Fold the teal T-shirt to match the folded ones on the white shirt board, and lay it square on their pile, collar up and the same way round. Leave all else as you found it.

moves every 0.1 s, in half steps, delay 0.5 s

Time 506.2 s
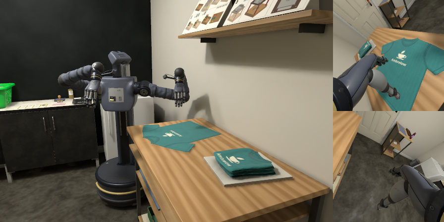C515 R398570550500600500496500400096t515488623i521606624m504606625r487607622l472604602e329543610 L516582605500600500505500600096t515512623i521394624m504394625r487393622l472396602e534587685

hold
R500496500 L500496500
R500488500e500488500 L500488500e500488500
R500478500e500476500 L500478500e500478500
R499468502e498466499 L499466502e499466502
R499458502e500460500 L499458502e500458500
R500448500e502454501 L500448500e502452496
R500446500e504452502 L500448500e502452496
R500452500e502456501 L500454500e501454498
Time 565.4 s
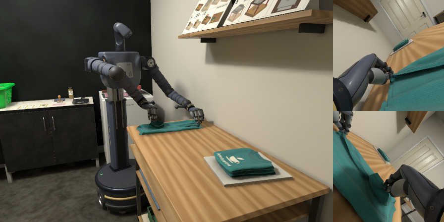C515 R478609591519584449561449440000t514539624i522548625m503548626r488547621l472549609e422529578 L552616605521578441469563571000t514454623i522447627m501450626r488453622l472451609e505584724

R498514504e506508507 L500502500
R498516506e506508507
R498514506e509508510
R498514506 L500502500
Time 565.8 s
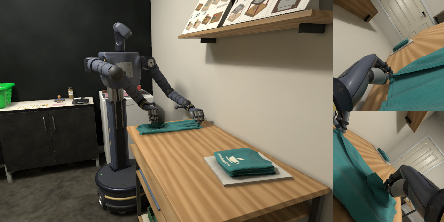C515 R479610590519584449562449440000t514539624i522548625m503548626r488547621l472549609e422529579 L552617605521578441469563571000t514454623i522447627m501450626r488453622l472451609e505584724

R498512506 L499502502
hold
R499502502
hold
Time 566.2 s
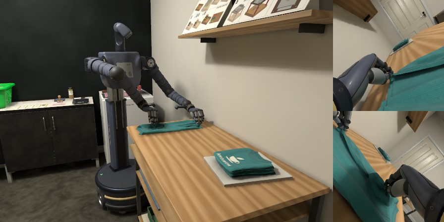C515 R478614590519584449562449440000t514539624i522548625m503548626r488547621l472549609e424531580 L552617605521578441469563571000t514454623i522447627m501450626r488453622l472451609e505584724

R500500500
hold
R501498498
R499490497502500501500 L499496497502500501500
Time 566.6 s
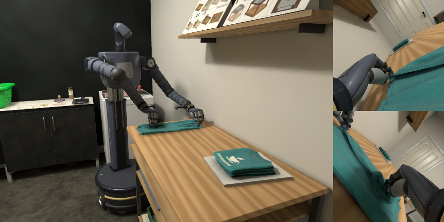C515 R478616591519584449561449440000t514539624i522548625m503548626r488547621l472549609e424532581 L552617606521578441469563571000t514454623i522447627m501450626r488453622l472451609e505584724

R500480496504500502500e489488486 L500492496
R502474494504500502500e484488482 L502488496504500500500
R504472491504500502500e480490480 L502488496
R503468488504500502500e475486476 L502488494504500502500
R504466486506500502500e472488475 L502488494506500502500
R505468483506500502500e470488474 L501488492506500502500t506464479
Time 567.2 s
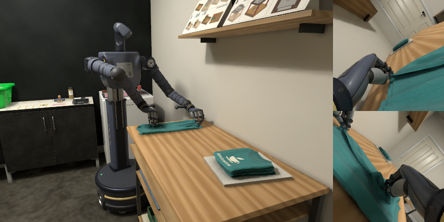C515 R478613591519585450562451439000t514539624i522548625m503548626r488547621l472549609e423531580 L552616605521578441468562572000t514454623i522447627m501450626r488453622l472451609e505585724

R506468481506500501500 L501490492506500502500
R507470479506500501500 L503492493506500502500
R510470478506500502500 L504490491506500502500
R510472472506500502500 L505492489508500501500i496526487
